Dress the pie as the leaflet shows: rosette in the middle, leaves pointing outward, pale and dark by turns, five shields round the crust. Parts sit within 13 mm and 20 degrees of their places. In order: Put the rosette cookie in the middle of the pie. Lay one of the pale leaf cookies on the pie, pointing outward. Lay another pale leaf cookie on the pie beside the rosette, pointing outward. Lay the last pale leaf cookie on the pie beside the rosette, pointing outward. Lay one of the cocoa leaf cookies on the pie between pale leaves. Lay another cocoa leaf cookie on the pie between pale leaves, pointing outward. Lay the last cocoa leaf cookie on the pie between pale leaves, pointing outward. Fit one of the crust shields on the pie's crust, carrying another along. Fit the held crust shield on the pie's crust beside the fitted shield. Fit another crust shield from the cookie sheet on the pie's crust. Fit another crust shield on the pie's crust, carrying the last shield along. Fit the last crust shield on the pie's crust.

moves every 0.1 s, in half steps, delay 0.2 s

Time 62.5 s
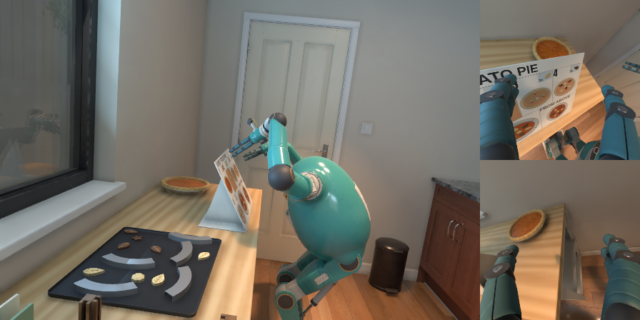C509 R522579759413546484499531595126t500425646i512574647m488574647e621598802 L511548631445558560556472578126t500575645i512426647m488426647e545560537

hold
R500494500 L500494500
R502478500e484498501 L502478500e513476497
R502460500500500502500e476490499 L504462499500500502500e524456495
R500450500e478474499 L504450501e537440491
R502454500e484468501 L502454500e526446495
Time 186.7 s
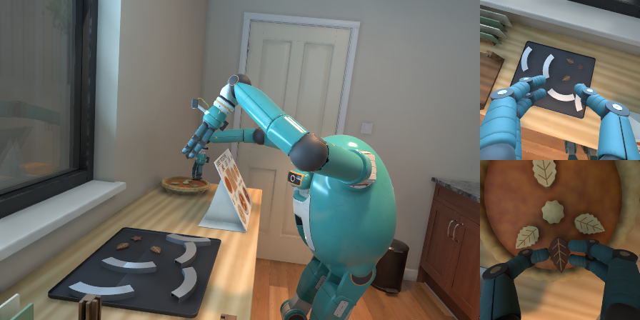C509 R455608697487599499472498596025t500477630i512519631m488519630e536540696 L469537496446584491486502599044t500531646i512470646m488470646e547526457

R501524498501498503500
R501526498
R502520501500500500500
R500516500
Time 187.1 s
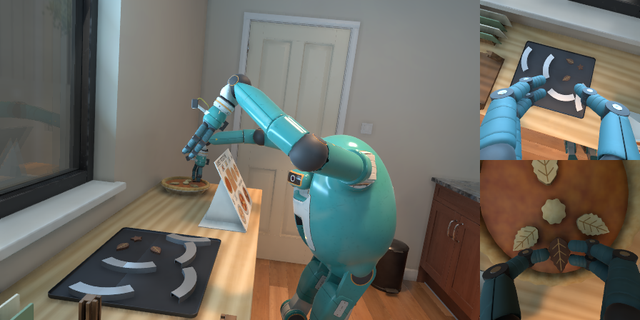C509 R455612697487599499471497596025t500477630i512519631m488519630e536541696 L469537496446584491486502599044t500531646i512470646m488470646e548526456

R500512500
R500506500
hold
R500502500
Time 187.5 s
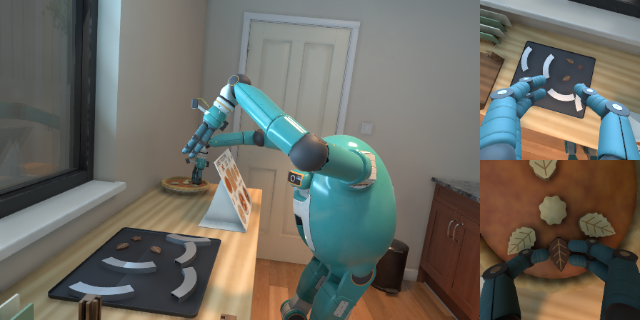C509 R455614697487599499472497596025t500477629i512519631m488519630e536543696 L469537496446584491486502599044t500531646i512470646m488470646e548526457

hold
Rt500503499i500497499m500498499
R500502500t500501500i500499500m500499500
R500504500t500499500i500501500m500501500
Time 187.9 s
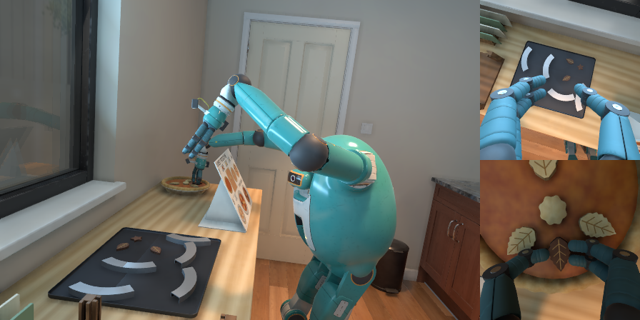C509 R455615697487599499472497596025t500477630i512519631m488519630e536543696 L469537496446584491486502599044t500531646i512470646m488470646e548526457

R500502500t500498500i500502500m500502500
R500498500t500497500i500504500m500504500
R500486500t500496500i500505500m500505500
R500470500t500494500i500508500m500507500
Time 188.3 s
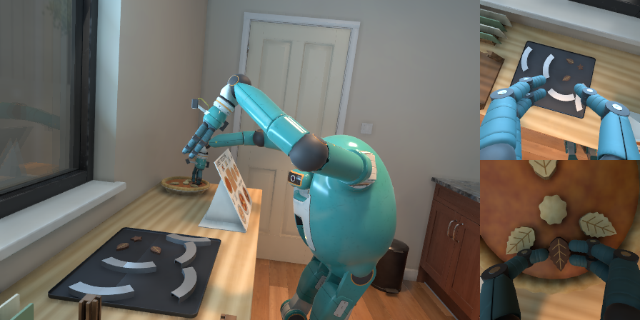C509 R455615697487599499472497596029t500475630i512520631m488521630e536543696 L469537496446584491486502599044t500531646i512470646m488470646e547526456

R500454500499500502500t500496500
R499442497500502504500t500498500
R499422493498502508500
R501406489497502510500t500501500
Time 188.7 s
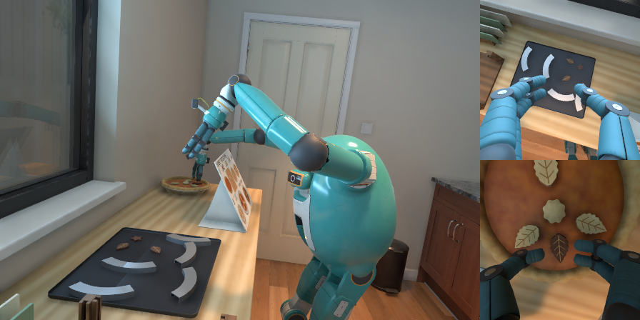C509 R455607697486599499472497596041t500470630i512528631m488527630e537540696 L469537496446584491486502599044t500531646i512470646m488470646e547526457

R503396483497504510500
R501396473499504511500
R501400466499504511500e517460503
R500402459497504510500
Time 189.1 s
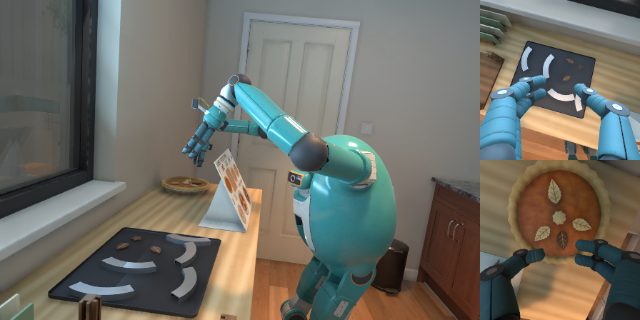C509 R455589694479598498474497597041t500470630i512529631m488528630e542532699 L469537496446584491486502599044t500531646i512470646m488470646e548526457

R501406450497504510500
R501412441497504510500
R500420431496504511500
R499428421498504512500
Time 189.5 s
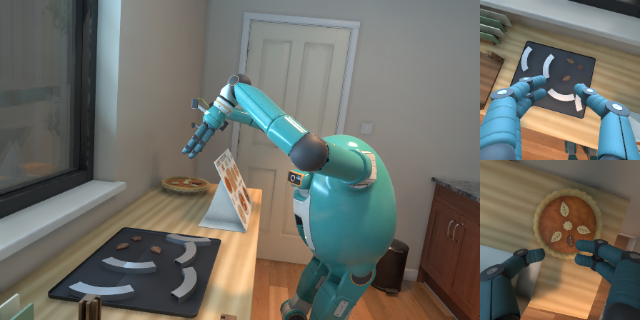C509 R455567685471596497477496597041t500470630i512529631m488528630e544525699 L469537496446584491486502599044t500531646i512470646m488470646e548526457

R499438412499504511500
R498446407497504510500
R498456402497504510500
R500464399496504511500
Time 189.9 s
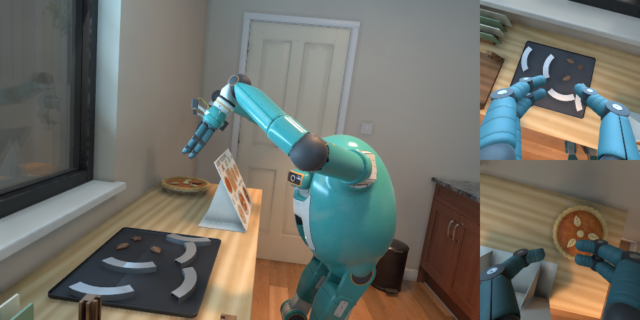C509 R455549665462592496481496598041t500470630i512529631m488528630e542521696 L469537496446584491486502599044t500531646i512470646m488470646e548526457

R499474396498504512500e470488472
R499482393499504511500e467484465
R500488392497502510500e461490459
R499490393496502511500
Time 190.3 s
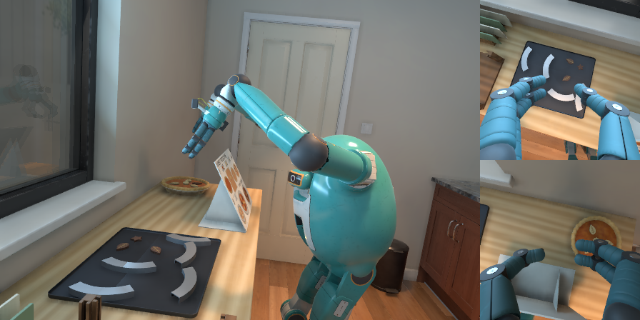C509 R454542643454589496485497599041t500470630i512529631m488528630e536519691 L469537496446584491486502599044t500531646i512470646m488470646e547526457

R499496401497504510500
R499500412498504508500
R500500447499502506500
hold
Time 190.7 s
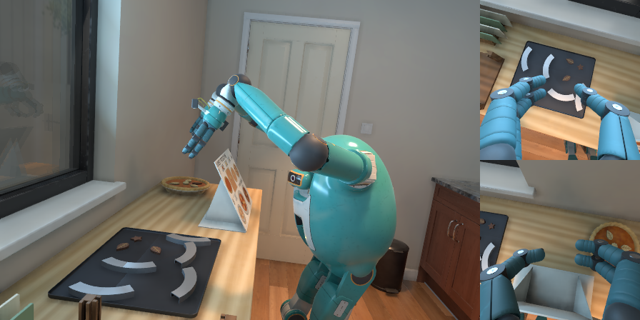C509 R454540620448585495488498599041t500470630i512529631m488528630e527517681 L469537496446584491486502599044t500531646i512470646m488470646e548526457

R499500502
hold
hold
B500502500
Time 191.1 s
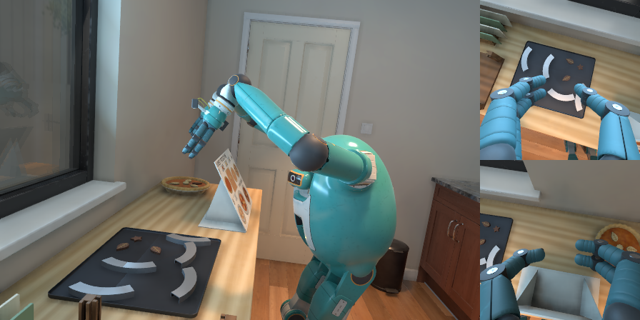C509 R454540616446584496488498599041t500470630i512529631m488528630e524517677 L469537496446584491486502599044t500531646i512470646m488470646e548526457

B501505500
B501508500
B501511500
R501500498 B501515500
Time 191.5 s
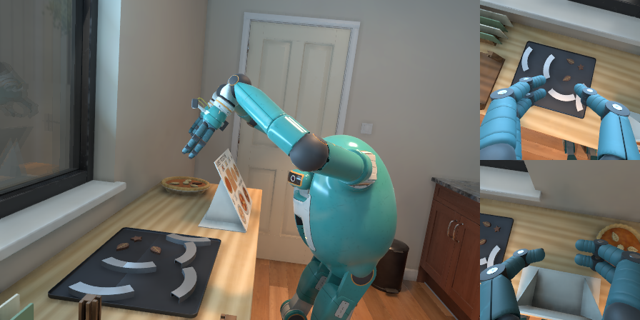C509 R454540615446584495488498599041t500470630i512529631m488528630e524517676 L469537495446584491486502599044t500531646i512470646m488470646e547526456

B502518500
B502521501
B502523501
B503526500
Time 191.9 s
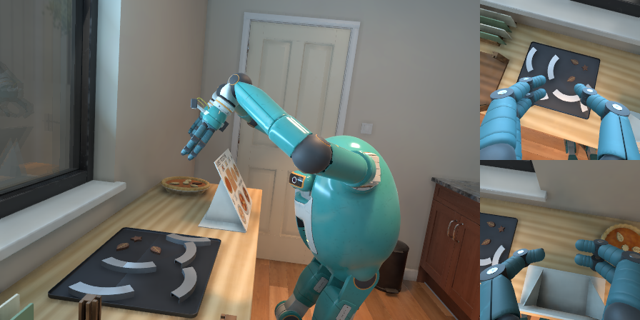C509 R454540607446584495488498599041t500470630i512529631m488528630e524517670 L469537488446584491486502599044t500531646i512470646m488470646e548526449

B503528500
B503530500
B503532501
B503534501
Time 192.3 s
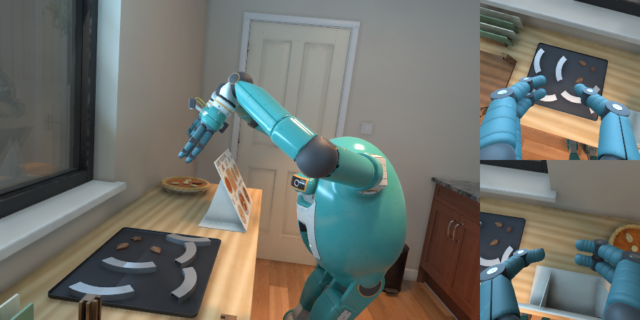C509 R455540595446584495488498599041t500470630i512529631m488528630e524517659 L470537476446584491486502599044t500531646i512470646m488470646e548526438

B503535500
B504537500
B504538501
B504538501
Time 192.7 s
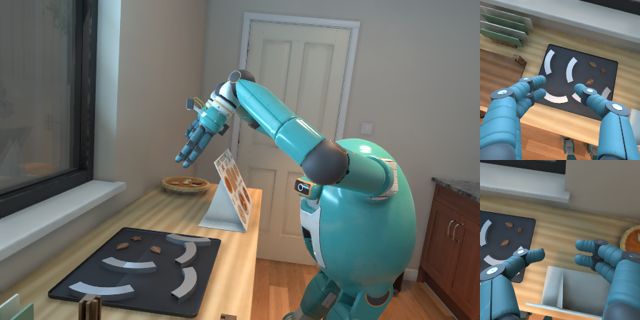C509 R455540580446584495488498599041t500470630i512529631m488528630e525517644 L470537460446584491486502599044t500531646i512470646m488470646e549526423

B504538500
B504538500
R500500500 B503538501
B503537501
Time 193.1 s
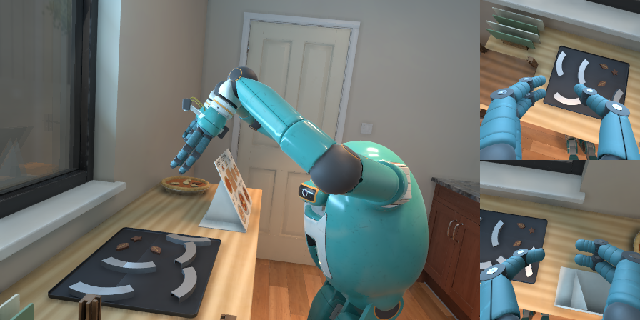C509 R455540562446584495488498599041t500470630i512529631m488528630e525517626 L471537443446584491485502599044t500531646i512470646m488470646e550526406

B504537500
B504536500
B503534500
B503532501
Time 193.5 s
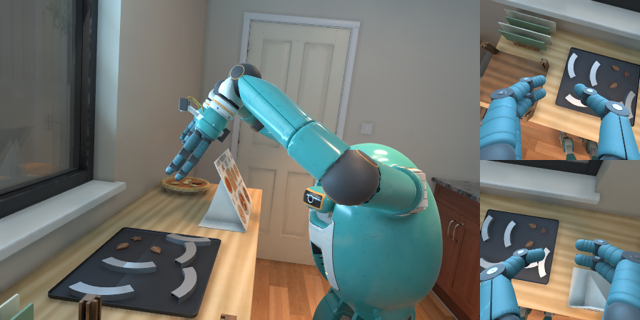C509 R456540545446584495488498599041t500470630i512529631m488528630e525517609 L472537426446584490485502599044t500531646i512470646m488470646e550526389

B503530501
B503529500
B503526500
B502523500
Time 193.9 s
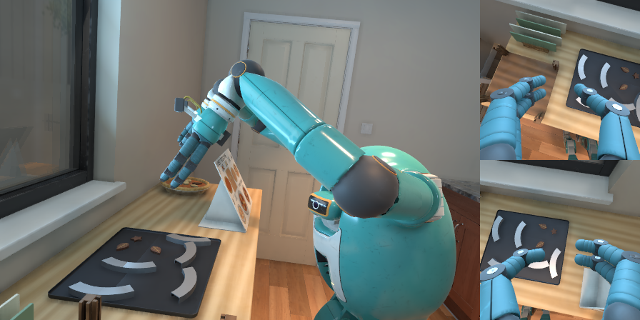C509 R457540532446584495487498599041t500470630i512529631m488528630e526517595 L473537413446584490485502599044t500531646i512470646m488470646e551526374

B502521500
B502518500
B502515501
B501512501
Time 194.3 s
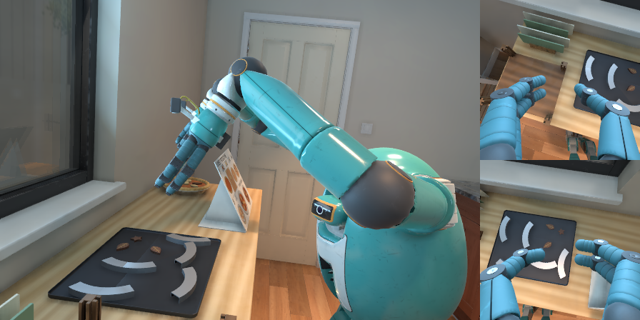C509 R457540521446584495487498599041t500470630i512529631m488528630e526517584 L473537401446584490485502599044t500531646i512470646m488470646e552526363

B501509500
B500505500
hold
hold
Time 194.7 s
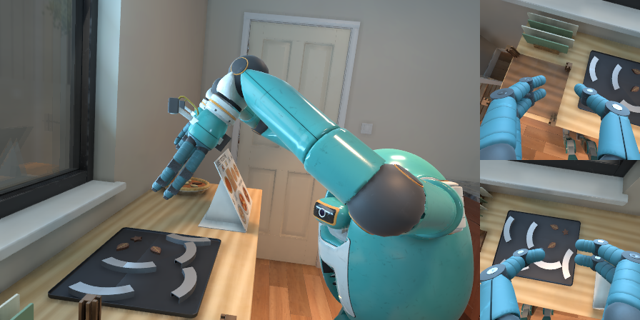C509 R457540515446584495487498599041t500470630i512529631m488528630e526517578 L473537396446584490485502599044t500531646i512470646m488470646e552526358

hold
hold
hold
hold
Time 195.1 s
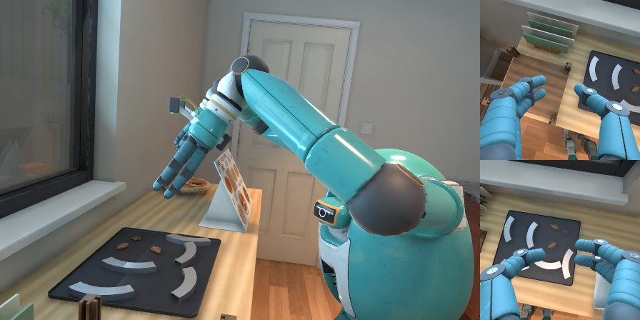C509 R457540516446584495487498599041t500470630i512529631m488528630e526517578 L473537396446584490485502599044t500531646i512470646m488470646e552526357

hold
R485526482498510492500
R473554463495522485500
R470576460494526483500
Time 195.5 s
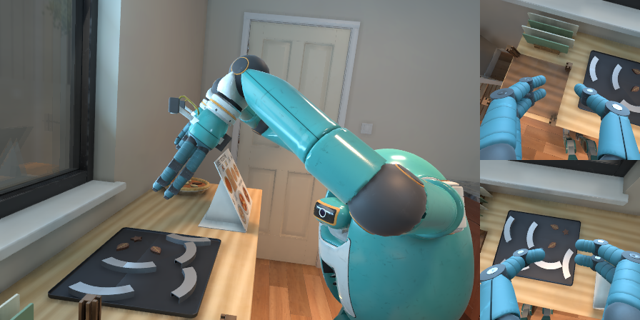C509 R457540516446584495487498599041t500470630i512529631m488528630e526517578 L473537396446584490485502599044t500531646i512470646m488470646e552526357

R476584470495528481500
R483588478495528481500
R487590483494528483500
R489594487494528483500
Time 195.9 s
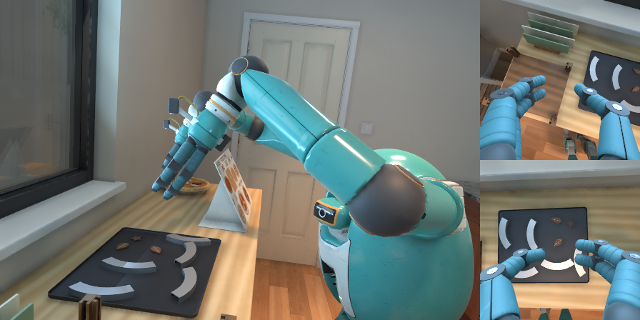C509 R451558508459591501509503600041t500470630i512529631m488528630e518522567 L473537396446584490485502599044t500531646i512470646m488470646e552526357

R488594488495530481500
R490594489493528480500
R493594492492528482500
R494594494494528483500
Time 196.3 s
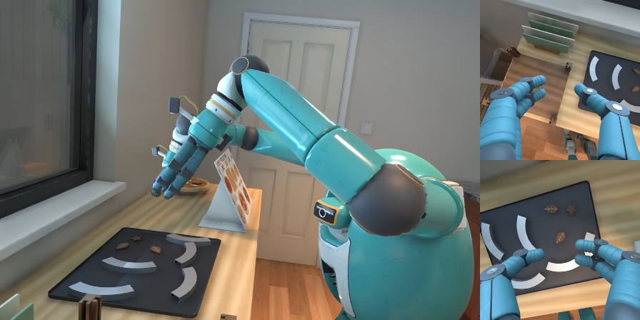C509 R449579505474596505531504595041t500470630i512529631m488528630e513531559 L473537396446584490485502599044t500531646i512470646m488470646e552526357

R493594496495528481500
R495594497495528481500
R495592497494528483500
R497582498495524485500
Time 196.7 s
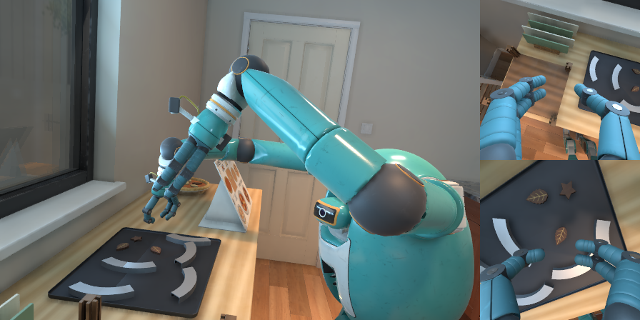C509 R448597504487599505549502587041t500470630i512529631m488528630e510541552 L473537396446584490485502599044t500531646i512470646m488470646e552526357

R498566499496518486500
R500536500497510494500
R500510500498504499500
hold
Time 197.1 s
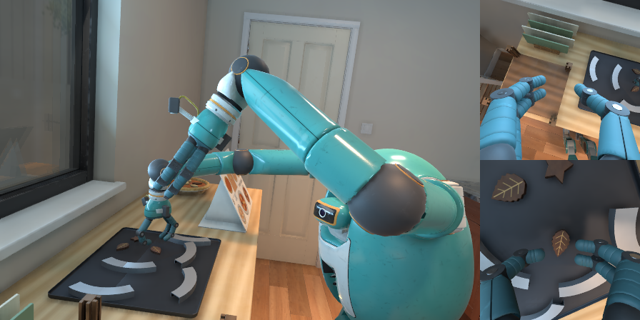C509 R448617503502600502565498576041t500470630i512529631m488528630e509551544 L473537396446584490485502599044t500531646i512470646m488470646e552526357

hold
R499512502500506500500
R498522503500514500500
R501524503500514500500
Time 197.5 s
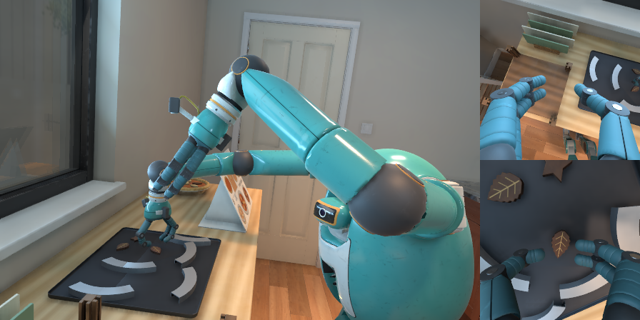C509 R448617503501600501566498575041t500470630i512529631m488528630e509552543 L473537396446584490485502599044t500531646i512470646m488470646e552526357

R500520500500508500500
R500518500500504500500
R500514500
R499510502
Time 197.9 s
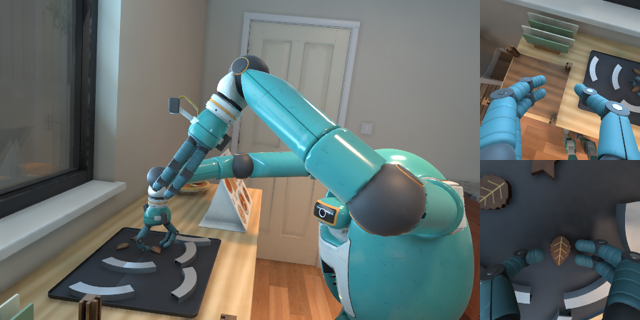C509 R448622504502600501572498569041t500470630i512529631m488528630e510554543 L473537396446584490485502599044t500531646i512470646m488470646e552526357

R499508502
hold
hold
Rt500499500
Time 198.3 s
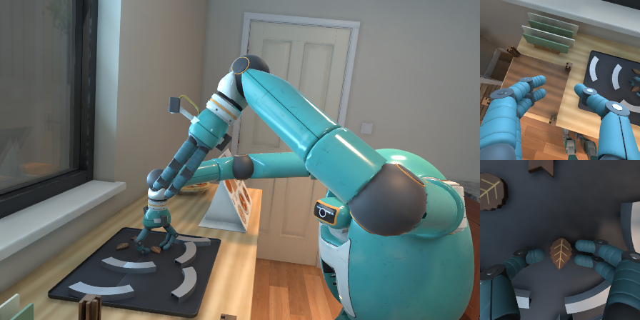C509 R448624504501600501572498569041t500471629i512529631m488528630e510555542 L473537396446584490485502599044t500531646i512470646m488470646e552526357

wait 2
Rt500499501
hold
Rm500501501
Rt500508501i500492501m500492501
Rt500512501i500488501m500489501
Ri500488500m500488500
Rt500505500i500498500m500495500
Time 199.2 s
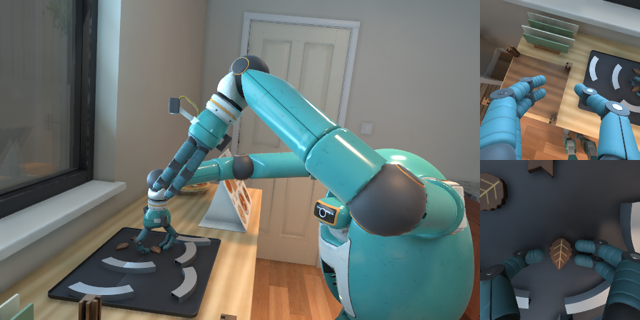C509 R448624504501600501572498569039t500471629i512527630m488527630e510555542 L473537396446584490485502599044t500531646i512470646m488470646e552526357

Rt500496499i500499499m500500499
Rt500498498i500497498m500499498
Rt500500498i500496498m500498498
Rt500503499i500495499m500497499
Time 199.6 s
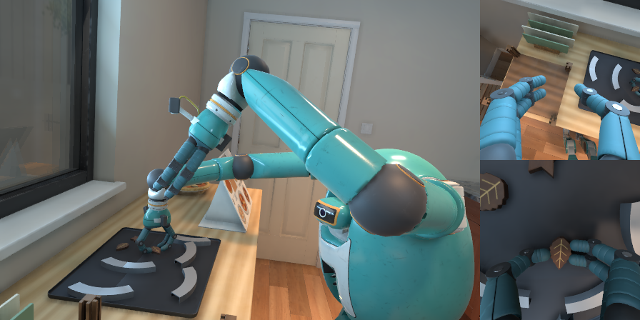C509 R448623504501600501572498569026t500477630i512522631m488520631e510555542 L473537396446584490485502599044t500531646i512470646m488470646e552526357

R500496500i500496500m500497500
R500480500
R498462499502500501500
R501448498504500505500t500504499i500496498m500497499
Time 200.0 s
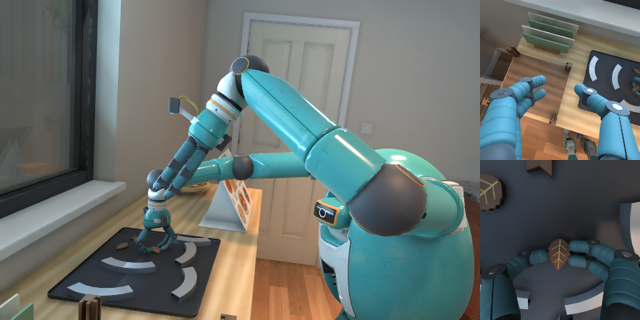C509 R448624504501600501572498569026t500476628i512520630m488519630e510555542 L473537396446584490485502599044t500531646i512470646m488470646e552526357

R503436499507500508500
R502416501506500513500
R504404500507500516500
R506398501511500518500
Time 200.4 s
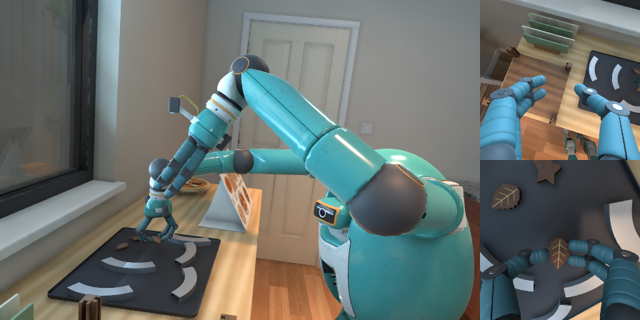C509 R448612504498600504572499569026t500476629i512520631m488518630e509549545 L473537396446584490485502599044t500531646i512470646m488470646e552526357

R505396503511500518500
R505396503509502517500
R507398504510502519500
R506398506510500519500
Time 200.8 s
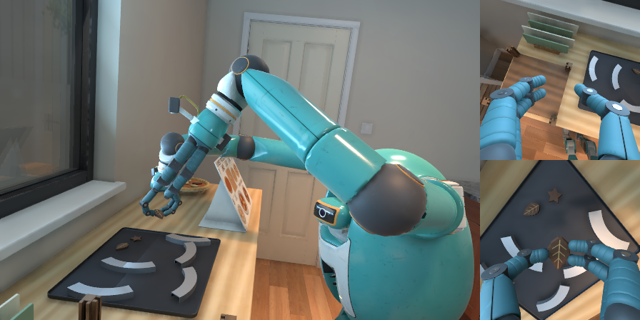C509 R448590504484598511572504569026t500476629i512520631m488518630e510537551 L473537396446584490485502599044t500531646i512470646m488470646e552526357

R509396508511500518500
R510396511511500518500
R513400514511500518500
R517402519509500517500
